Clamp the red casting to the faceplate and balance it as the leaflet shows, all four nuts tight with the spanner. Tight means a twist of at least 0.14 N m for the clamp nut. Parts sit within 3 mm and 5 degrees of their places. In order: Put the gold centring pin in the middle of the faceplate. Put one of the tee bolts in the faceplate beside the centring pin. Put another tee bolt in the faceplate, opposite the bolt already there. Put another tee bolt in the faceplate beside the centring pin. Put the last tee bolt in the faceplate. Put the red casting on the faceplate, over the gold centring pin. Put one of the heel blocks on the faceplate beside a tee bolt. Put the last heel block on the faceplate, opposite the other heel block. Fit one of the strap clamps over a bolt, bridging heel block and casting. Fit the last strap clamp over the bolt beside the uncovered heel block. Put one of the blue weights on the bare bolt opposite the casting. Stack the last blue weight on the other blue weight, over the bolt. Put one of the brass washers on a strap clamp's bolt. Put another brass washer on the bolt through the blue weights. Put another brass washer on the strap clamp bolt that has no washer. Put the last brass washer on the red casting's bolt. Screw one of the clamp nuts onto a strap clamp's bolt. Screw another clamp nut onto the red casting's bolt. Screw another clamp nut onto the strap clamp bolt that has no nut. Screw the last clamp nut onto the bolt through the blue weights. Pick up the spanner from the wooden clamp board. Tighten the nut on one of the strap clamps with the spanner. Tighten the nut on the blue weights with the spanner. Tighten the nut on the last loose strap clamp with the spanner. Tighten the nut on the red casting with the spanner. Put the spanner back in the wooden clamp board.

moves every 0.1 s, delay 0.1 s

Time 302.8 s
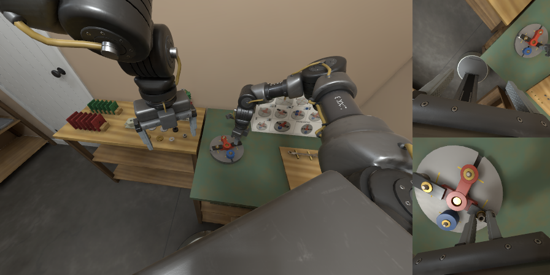C549 R545653374500600500546500589021e589549350 L478573311500600500592500540110e428482273

R500500500500469500500
R500500500500489500500
hold
R500500500500500500479
R500500500
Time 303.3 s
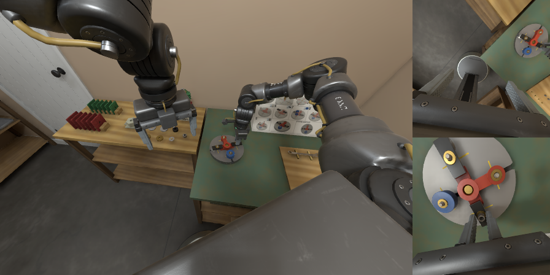C549 R545653374501600500499500600021e590549350 L478573311500600500592500540110e428482273

hold
hold
hold
hold
R500500500500508500500
R500500500500530500500
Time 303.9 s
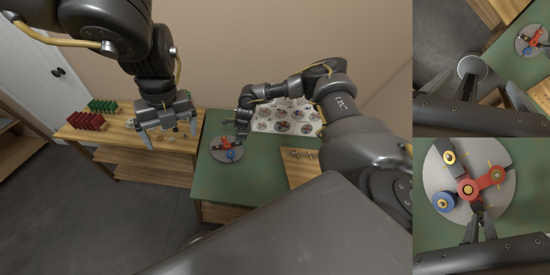C549 R546653374500600500499500600012e590550350 L478573311500600500592500540110e429482273

R500500500500550500500
R500500500500560500500
R500500500500561500500
R500500500500561500500
R500500500500561500500e503507499
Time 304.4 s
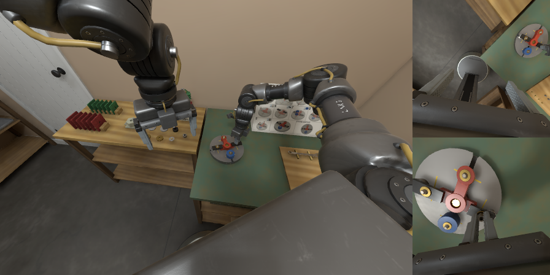C549 R546653374500600499569500572012e592554349 L478573311500600500592500540110e429482273

R499500499500561499500
R499500499500560499500
R500500499500561500500
R500500500500561500500e502506499
R500500500500561500500
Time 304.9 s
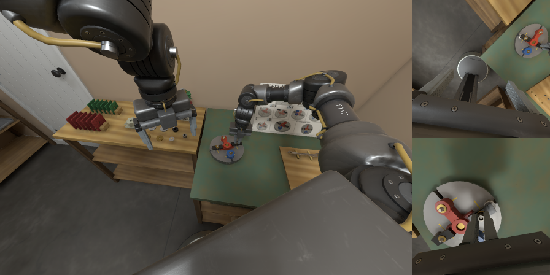C549 R545653374500600500597500476012e594558348 L478573311500600500592500540110e429482273

R500500499500560500500
R500500499500562500500
R500500499499562500500
R500500500499562500500e499505500
R500500499500561500500e500499500
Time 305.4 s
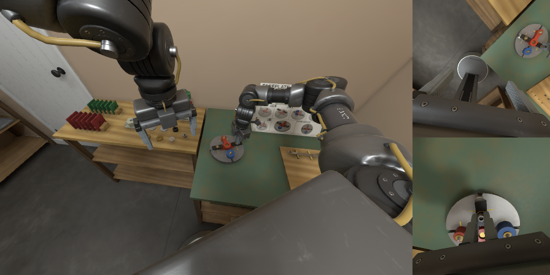C549 R545653374499600500538501408012e595561347 L478573311500600500592500540110e429482273

R500500499500561500500e499496501
R500500499500561500500
R500500500499561500500
R500500500499553500500e498498501
R500500500500531500500
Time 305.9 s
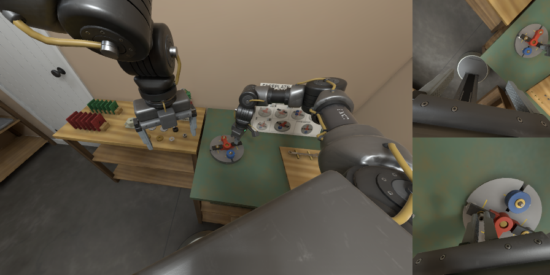C549 R546653374500600501431500427012e595562347 L478573311500600500592500540110e429482273

R500500499500511500500
hold
hold
R500500499500500500510
R500500500500500500509
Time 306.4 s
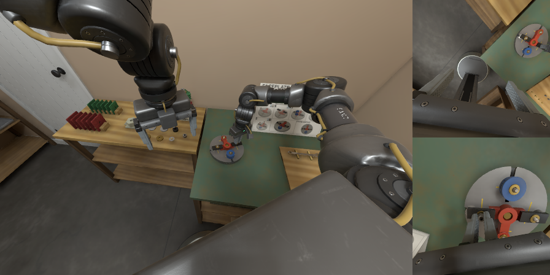C549 R546653374500600501414500449012e595561348 L478573311500600500592500540110e429482273

hold
hold
R499499500500498500500
R500499499500481500500
R500499499499459500500
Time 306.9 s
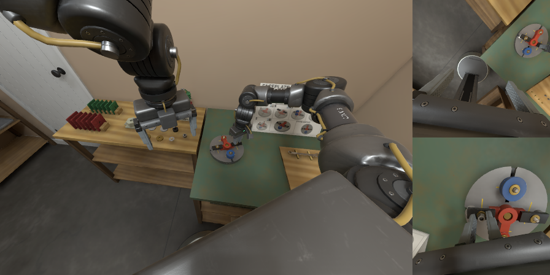C549 R545653374500600501414500448021e595561348 L478573311500600500592500540110e429482273

R500500500499444500500e497492502
R500500500500440500500
R500500500501439500500
R500499499500439500500
R500499500500439500500e495490503
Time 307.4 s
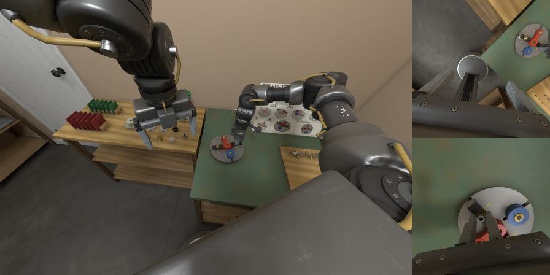C549 R546653374500600500484500401021e594558348 L478573311500600500592500540110e429482273

R500500500500439500500
R500500500500438500500
R500500499500439500500
R500499500501439500500e496490503
R500500500501439500500
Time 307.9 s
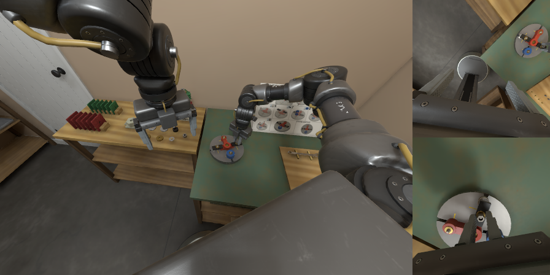C549 R546653374500600499577500437021e592554349 L478573311500600500592500540110e429482273

R500499500500439500500
R500500500500439500500
R500499500500439500500
R500500500500439500500
R500500500500439500500
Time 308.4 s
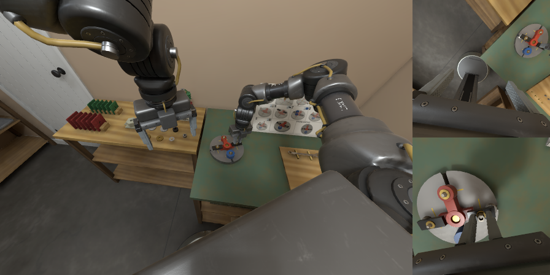C549 R546653374500600500594500535021e590550350 L478573311500600500592500540110e429482273

R499500500500439500500e499497501
R500500499500439500500e502502499 Le500500500
R500500499500440500500
R501500500500457500500
R500499500500480500500
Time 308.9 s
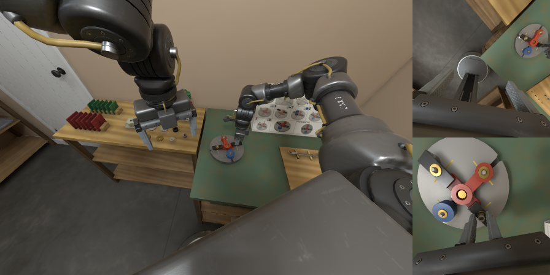C549 R546654374500600500517500599021e590549350 L478573311500600500592500540110e429482273

hold
R499500500500500500479
R500500500
hold
hold
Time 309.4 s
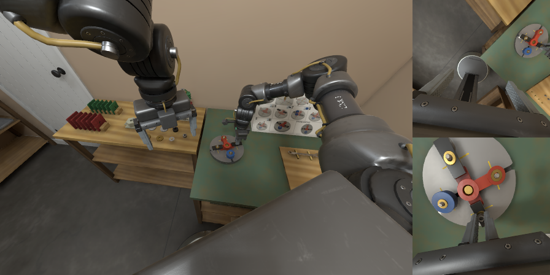C549 R545653374500600500499500600012e589548350 L478573311500600500592500540110e429482273

R500500500500501500500
R500500500500519500500
R500500500500541500500
R500500500500556500500
R500500500500560500500
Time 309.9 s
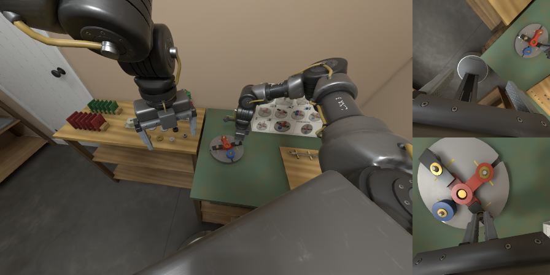C549 R546653374500600500534500594012e590550350 L478573311500600500592500540110e429482273

R500500499500561500500
R500500499500562500500
R500500500500561500500e501506500
R500500500500560500500
R500500499500561500500
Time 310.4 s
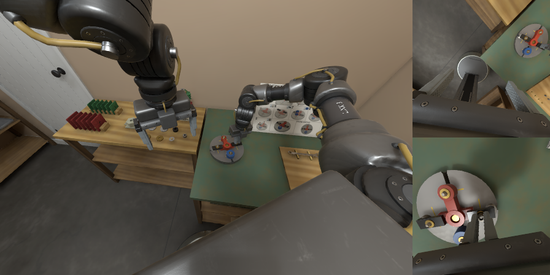C549 R546654374500600500598500518012e593555349 L478573311500600500592500540110e429482273

R500500499500561500500
R500500499499561500500
R500500499499560500500
R500500499500560500500e500505500
R500500499500561500500
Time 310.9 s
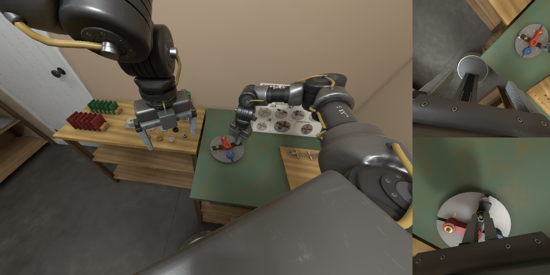C549 R546654374500600500565500424012e594559348 L478573311500600500592500540110e428482273

R500500500500561500500
R500500500499562500500
R500500500499561500500e499505500
R500500499499561500500e500498500
R500500499500561500500
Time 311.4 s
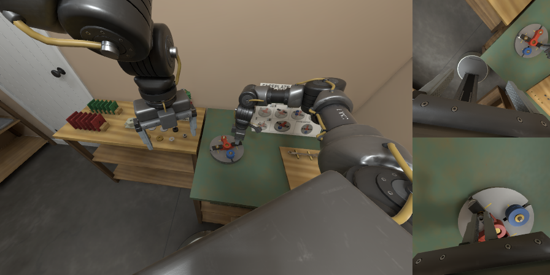C549 R546654374500600500476500403012e595562348 L478573311500600500592500540110e428482273

R499500499500559500500
R500500499500542500500e500501500
R500500500500520500500
hold
hold
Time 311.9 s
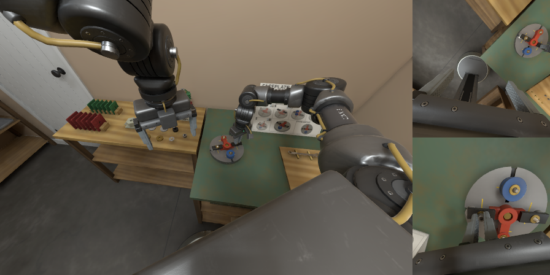C549 R546654374500600500414500449012e595562348 L478573311500600500592500540110e429482273

R500500499499499500510
R500500499499500500509
R500500499500500500500
hold
R500499500500498500500
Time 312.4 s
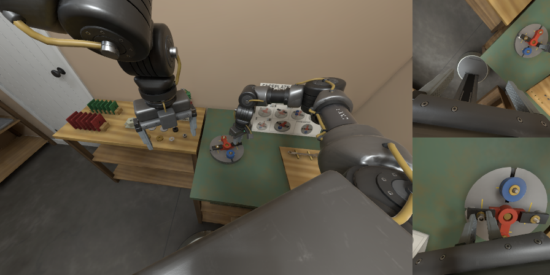C549 R546654374500600500414500449021e595562348 L478573311500600500592500540110e429482273

R500499500500481500500
R500500500500459500500
R499500500500444500500
R499500500500440500500
R500500500500439500500
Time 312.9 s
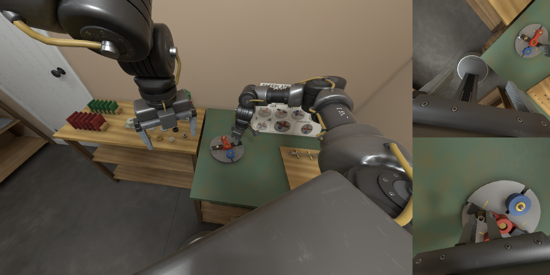C549 R545654374500600500454500411021e594561348 L478573311500600500592500540110e428482273

R500500500500439500500e497491502
R500499500500438500500
R500499500500439500500
R500500500500439500500
R500500500500439500500e495491503
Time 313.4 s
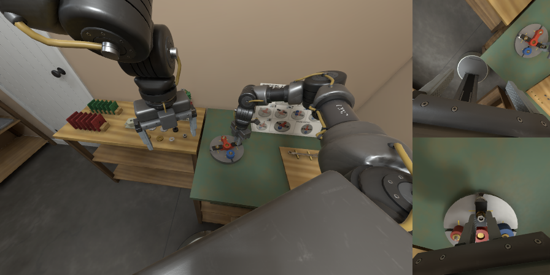C549 R546654374500600500554500416021e593557349 L478573311500600500592500540110e429482273

R500500500500438500500
R499499500500439500500
R500500499500439500500
R500499500500439500500e496490502
R500500500500439500500
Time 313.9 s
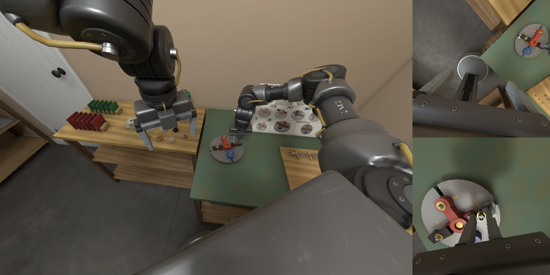C549 R545654374500600500600500494021e592554349 L478574311500600500592500540110e429483274

R500499500500439501500
R500500499500438501500
R500500500500439500500
R500500500500438500500e499497501
R499499500500441500500
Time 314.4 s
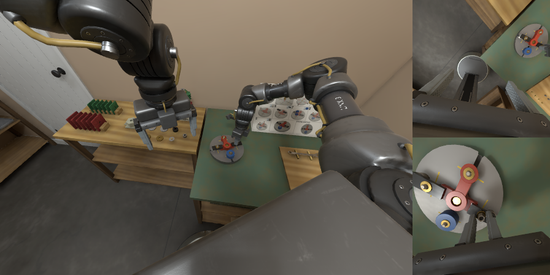C549 R545654374500600500546500589021e590549350 L478573311500600500592500540110e428482273

R500500500500458500500
hold
R500500500500495500500
R500499500500500500479
hold
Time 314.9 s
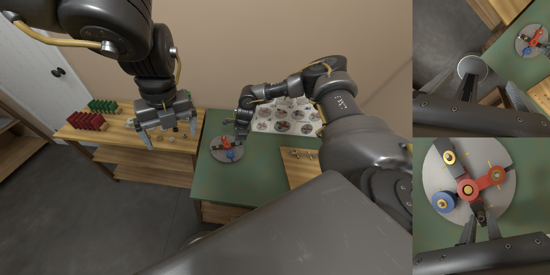C549 R546654374500600500499500600021e589548350 L478573311500600500592500540110e429482273

R500500499
hold
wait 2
R500500499500501500500
R500500500500518500500
R500500500500541500500
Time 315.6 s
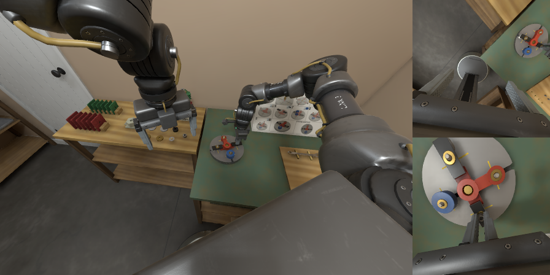C549 R546653374500600501500499600012e590548350 L478573311500600500592500540110e429482273

R500500500500556500500
R500500499500560500500
R500500499500561500500e502507500
R500500499500562500500
R500500500500562500500
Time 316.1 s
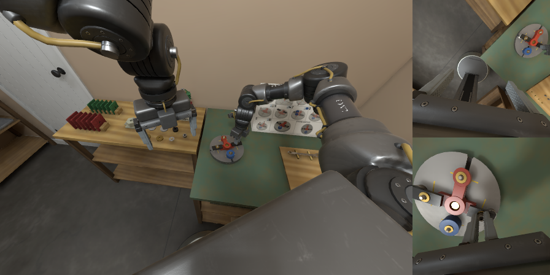C549 R545654374500600501576499565012e591552349 L478573311500600500592500540110e428482273

R500500500500561500500
R500500500500561500500
R500500500500561500500e502507499
R500500499500562500500
R500500499500561500500
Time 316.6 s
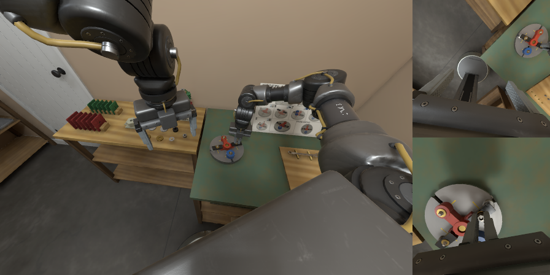C549 R546654374500600500597500476012e593557349 L478573311500600500592500540110e429482273

R500500500500561500500e503506498
R500500500500561500500
R500500500500561500500
R500500499500561500500
R500500499500561500500e501506499
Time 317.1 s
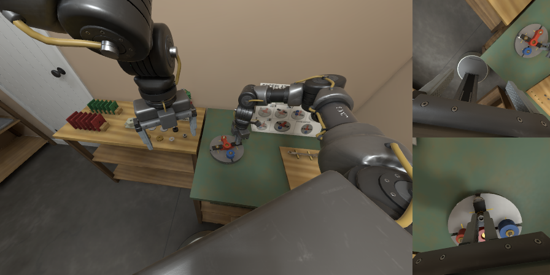C549 R546654374500600500518500402012e594560348 L478573311500600500592500540110e429482273

R500500499500561500500e500501500
R500500500499561500500e500497500
R500500499499560500500
R500500499500543500500
R500500499500521500500
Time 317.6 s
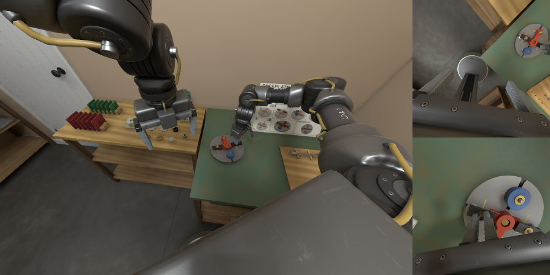C549 R546654374500600500425500434012e595561348 L478573311500600500592500540110e429482273

hold
hold
R500500500500500500510
R500500499500500500509
hold
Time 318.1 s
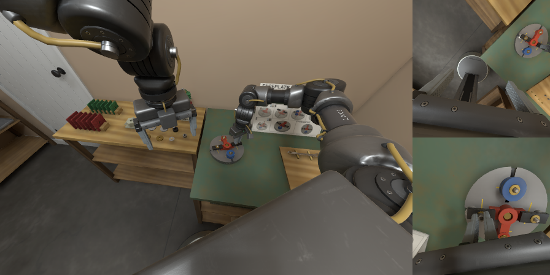C549 R546654374500600500414500449012e595562347 L478573311500600500592500540110e429482273

hold
R499500500500498500500
R499500501500481500500
R500500500500459500500e496491503
R500499500500444499500
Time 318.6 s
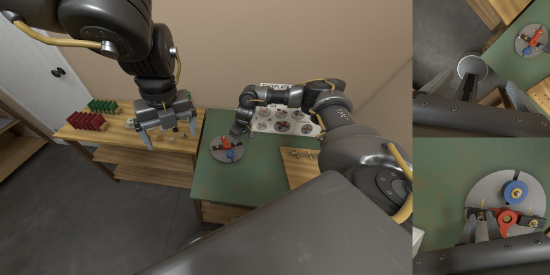C549 R545654374500600500423500436021e595562347 L478573311500600500592500540110e429482273

R500499500500439500500
R500500500500439500500
R500500500500439500500
R500500500500439500500
R500499500500440500500e497492502
